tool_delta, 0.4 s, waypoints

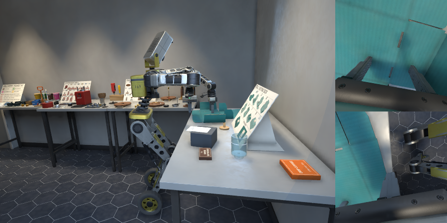R 155 366 1519, 0 100 -1, -100 0 8, 0. L 352 403 1639, 0 100 0, 8 0 100, 90. Base. Camera 418, -1 23 97, 100 6 0

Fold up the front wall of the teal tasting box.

R500497501500500500500 L500500511500500500500 B500500500
